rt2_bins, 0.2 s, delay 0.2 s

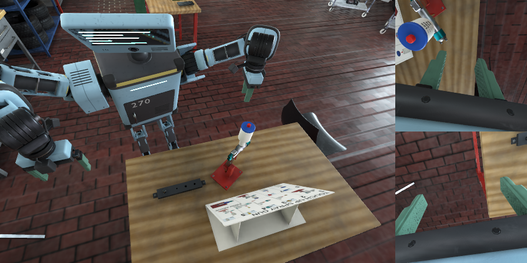R 437 -359 369, -1 0 -100, 18 98 0, 110. L 408 331 403, 1 -1 -100, -90 43 -1, 44. Base. Camera 846 -139 907, -54 31 -78, 46 89 3

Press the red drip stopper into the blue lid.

1 128 128 128 128 128 128 0 128 128 128 128 128 128 154 128 128 128
